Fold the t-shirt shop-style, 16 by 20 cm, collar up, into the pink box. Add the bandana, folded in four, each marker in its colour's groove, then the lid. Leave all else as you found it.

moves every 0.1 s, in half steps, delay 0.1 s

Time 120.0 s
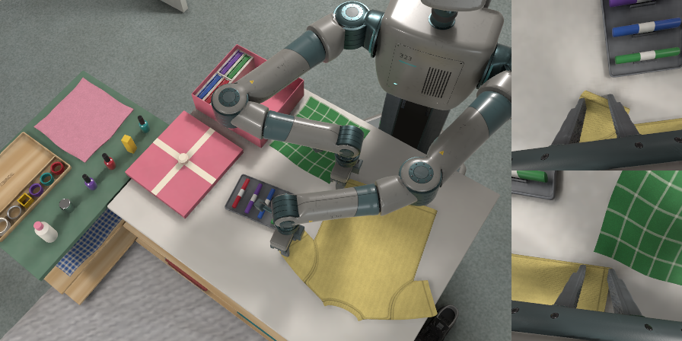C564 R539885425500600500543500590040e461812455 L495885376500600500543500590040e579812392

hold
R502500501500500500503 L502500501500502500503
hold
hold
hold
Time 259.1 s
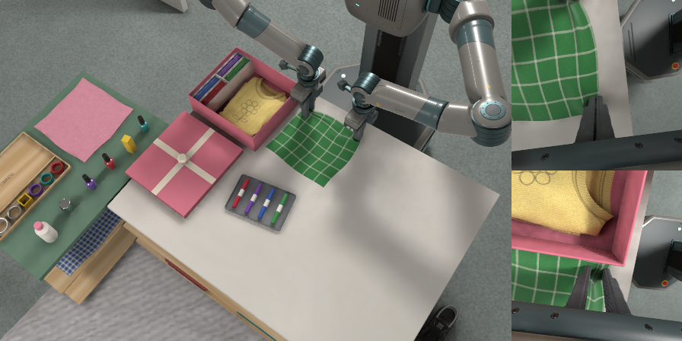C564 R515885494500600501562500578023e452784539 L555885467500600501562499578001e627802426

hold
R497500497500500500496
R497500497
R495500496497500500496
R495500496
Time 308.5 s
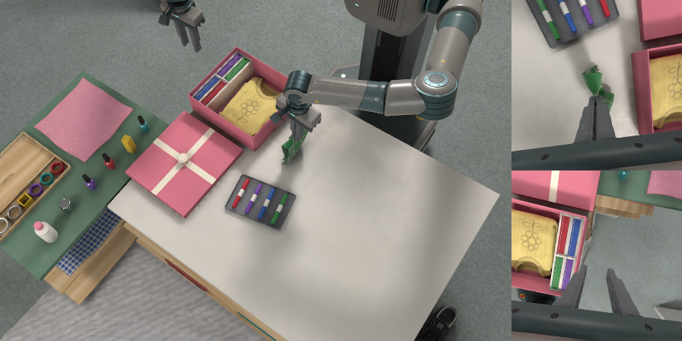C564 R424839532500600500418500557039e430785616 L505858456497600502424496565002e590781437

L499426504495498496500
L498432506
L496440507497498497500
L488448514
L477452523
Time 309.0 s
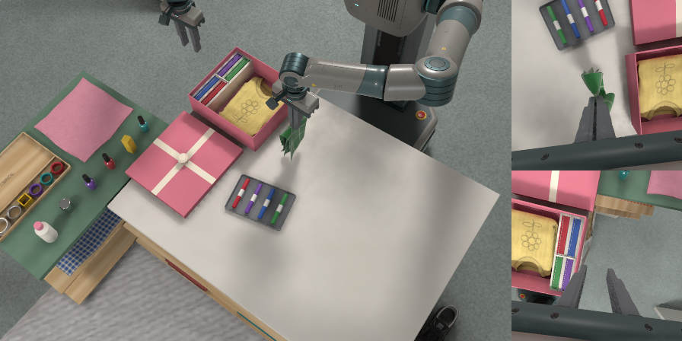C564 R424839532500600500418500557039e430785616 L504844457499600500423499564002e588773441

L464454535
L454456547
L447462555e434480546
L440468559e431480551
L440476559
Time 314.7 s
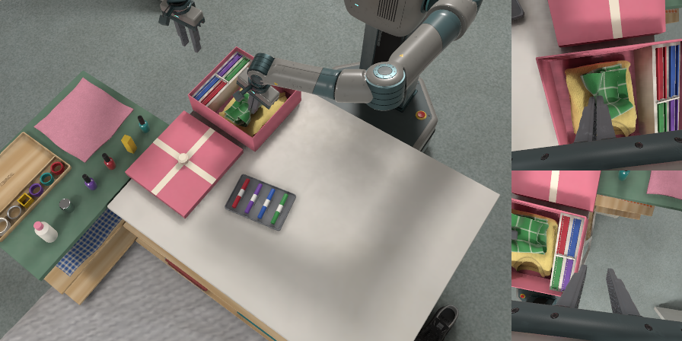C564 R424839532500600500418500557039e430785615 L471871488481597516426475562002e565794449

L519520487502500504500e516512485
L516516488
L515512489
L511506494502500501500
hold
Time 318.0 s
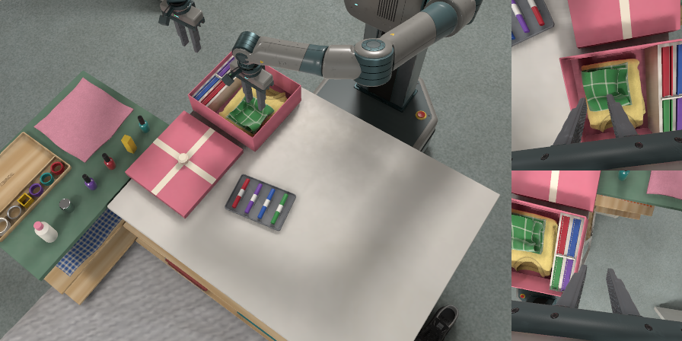C564 R424839532500600500418500557039e430785615 L474858486500600500423500564040e555781461

L502498501500512500500
L500498503500520500500
L500498503500524500500e496504505
L499500502502530501500
L499502502500532500500
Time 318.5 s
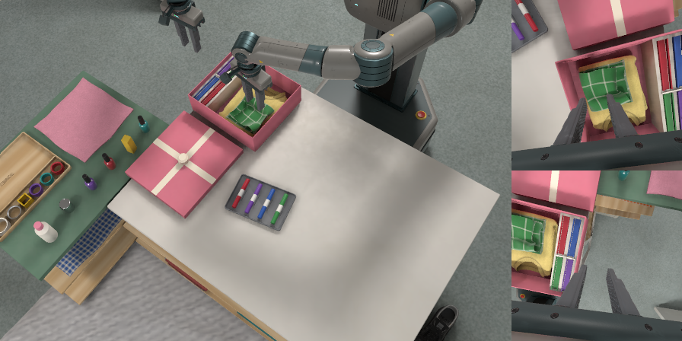C564 R424839532500600500418500557039e430785615 L473858486500600500433500574040e555781462

L497502503500536500500
L497504503499538502500
L497506503499540502500
L499508504500542500503
L497508503500544500500
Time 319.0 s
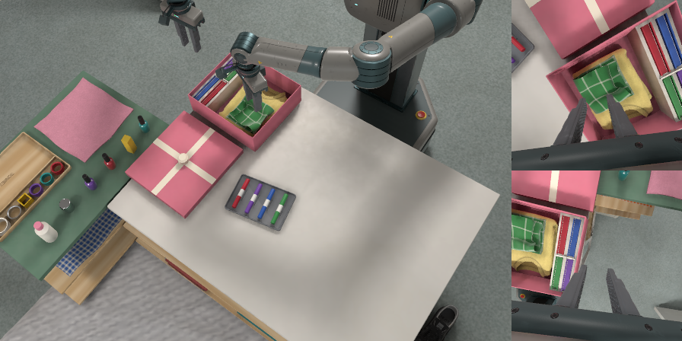C564 R424839532500600500418500557039e430785615 L472859486500600500456500590043e554784462

L496510505500546500500e492514506
L496510505500546500500
L499512504500548500500
L499512504500548500500
L497514503500550500500
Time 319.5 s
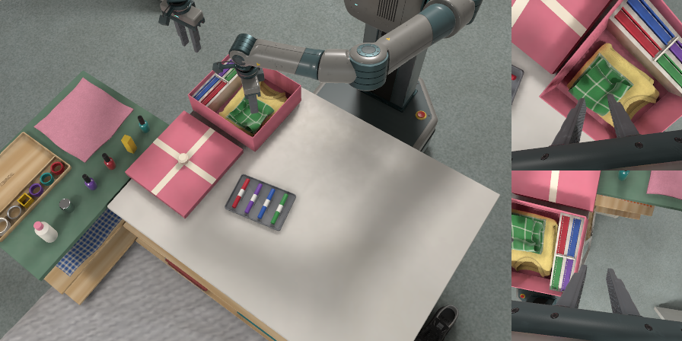C564 R424839532500600500418500557039e430785615 L471862487500600500488500599043e552787462

L496516505500550500500
L496516505500548500500
L498516506502546501500
L498516506500544503500e490514505
L498518506499542502500
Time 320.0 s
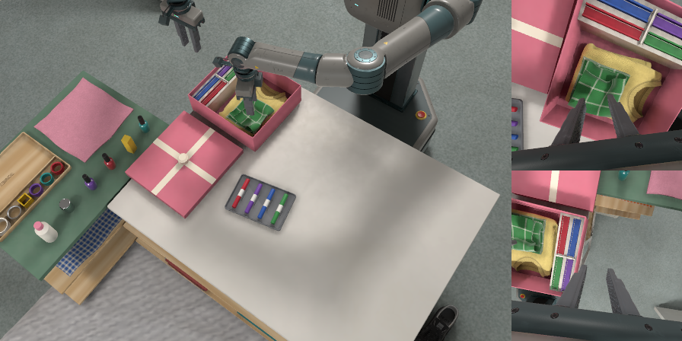C564 R424839532500600500418500557039e430785615 L470866488500600501522499597043e551791462

L498520506499538502503
L499522504500536500500
L497524503500534500500
L497524503500532500500
L499524504500530500500
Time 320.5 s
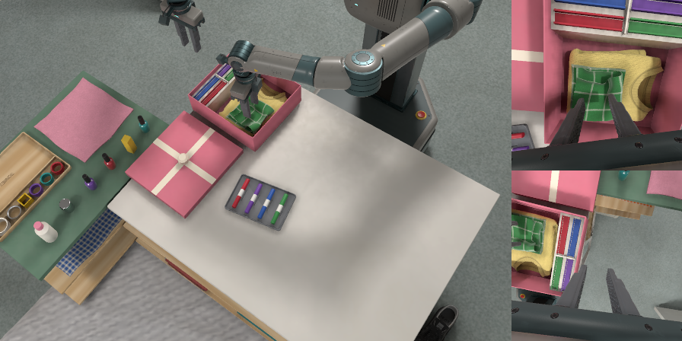C564 R424839532500600500418500557039e430785615 L469871489500600500547500588046e550795463

L499520504500528500500
L500518503500524500500
L500518503500522500500
L500516503500518500500
hold
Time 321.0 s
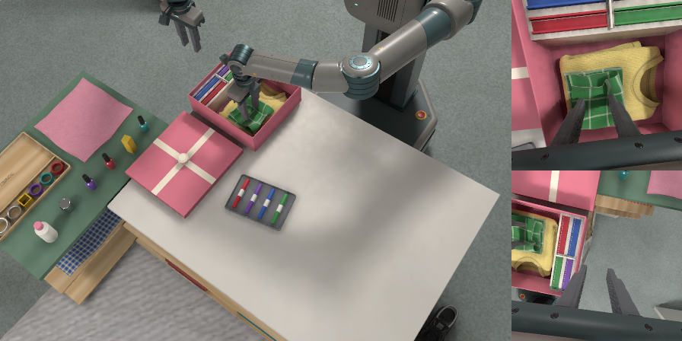C564 R424839532500600500418500557039e430785615 L468875489501600500562499578046e549798464

hold
hold
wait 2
L496502507
L488506514
L479506521
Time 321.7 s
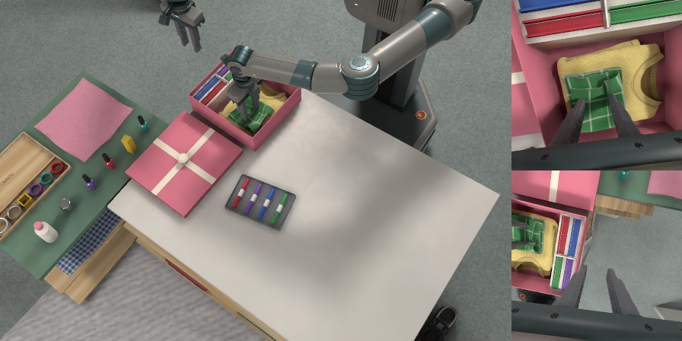C564 R424839532500600500418500557039e430785615 L467876490500600500564499577046e548799465

L475504526
L472502526e476504537
L473502527
L473500524
L475502526
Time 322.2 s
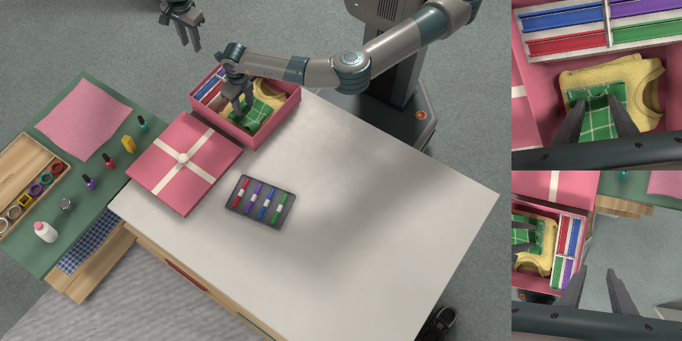C564 R424839532500600500418500557039e430785615 L461877495501600501564499577046e542800472

L480506520
L487510515
L495512506
L500512503
hold
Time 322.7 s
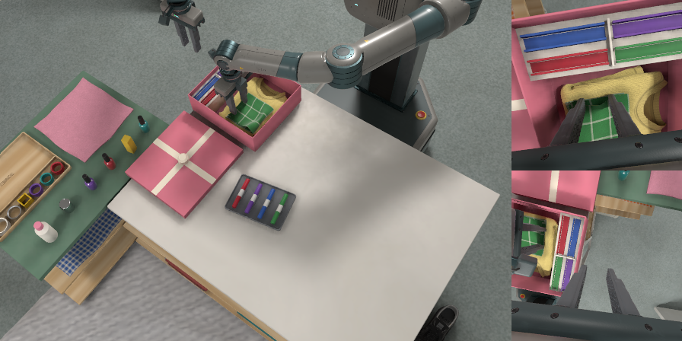C564 R424839532500600500418500557039e430785615 L458879498501600500564499577046e539802476

L502500501
L502486501
L502468501
L504440498
L511414494
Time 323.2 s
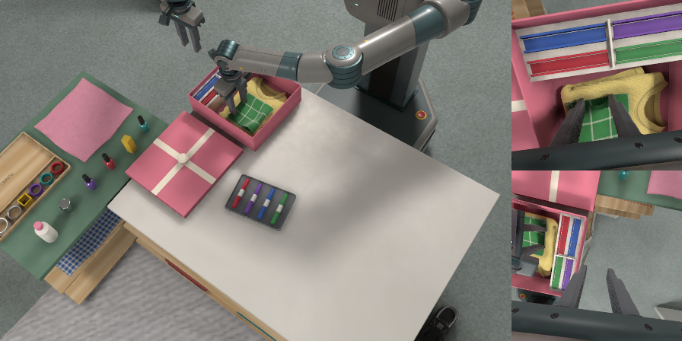C564 R424839532500600500418500557039e430785615 L457877498500600500564499577046e540800476

L523394483e517438486
L535388475e531432474
L550394461e543432460
L558410455
L546442463500500500500
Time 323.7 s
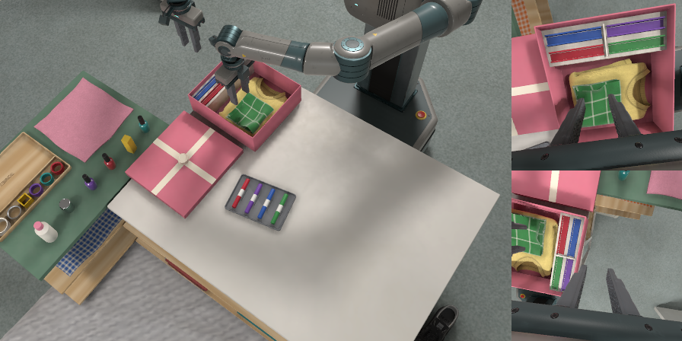C564 R424839532500600500418500557039e430785615 L463857494500600500564500577046e547787469

L528470480
hold
hold
hold
hold
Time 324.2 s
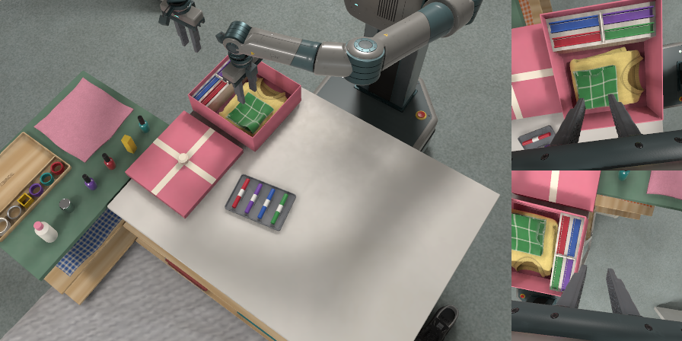C564 R424839532500600500418500557039e430785615 L468852490500600500564500577046e550784466

B504500500
B513500500
B525501500
B536503500
B542503500
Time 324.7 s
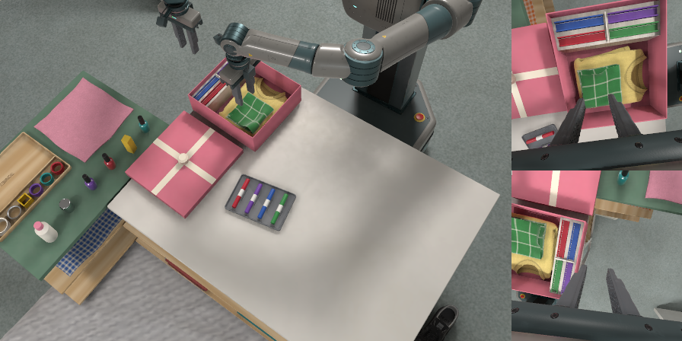C564 R420839526500600500418500557039e424785607 L464851484500600500564500577046e544785458

B543503500
B539503500
B530503500
B518501500
hold
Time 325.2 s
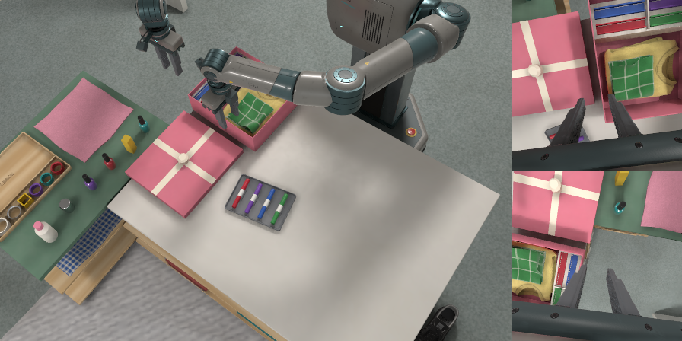C564 R409839508500600500418500557039e415785592 L453852466500600501564499577046e535784442

hold
hold
hold
L500502494
hold
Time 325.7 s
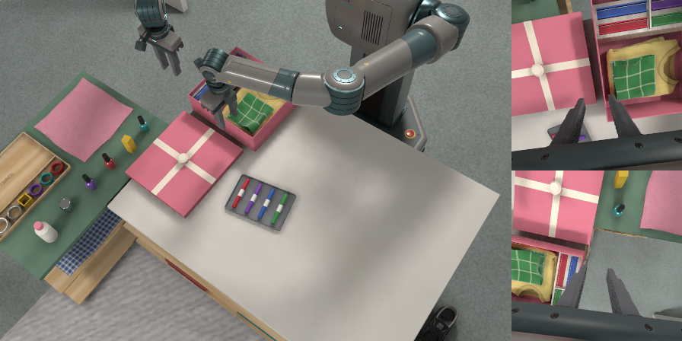C564 R409839508500600500418500557039e415785592 L453851467500600500564500577046e535785442

hold
hold
hold
hold
hold
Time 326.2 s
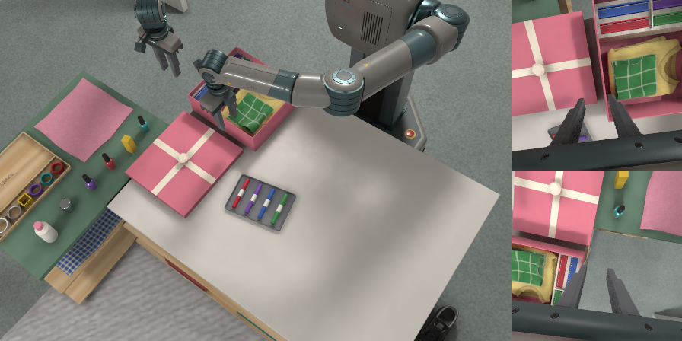C564 R409839508500600500418500557039e415785592 L452851466500600500564500577046e535784442

R509498487 L515492489500494500500
R517498475 L528486477500488500500
R524498460500498500500 L543478463500480500500
R527500451 L552476453500476500500
R530500444 L562472448500472500500
